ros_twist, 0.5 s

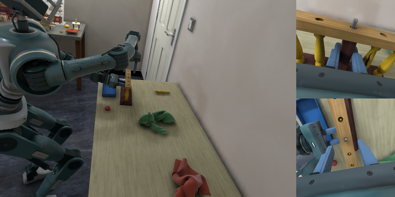R 547 -18 185, -1 0 -100, 89 -45 -1, 52. L 551 -20 82, 88 -44 -17, -44 -90 0, 23. Base. Camera 10 -951 696, 52 66 -54, 84 -51 17

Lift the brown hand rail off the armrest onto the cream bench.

right_twist: {linear: {x: 0.000, y: 0.001, z: -0.006}, angular: {x: 0.00, y: 0.00, z: 0.00}}
right_gripper: {position: 0.052}
left_twist: {linear: {x: 0.000, y: 0.000, z: 0.000}, angular: {x: 0.00, y: 0.00, z: 0.00}}
left_gripper: {position: 0.001}
cmd_vel: {linear: {x: 0.000, y: 0.000}, angular: {z: 0.000}}
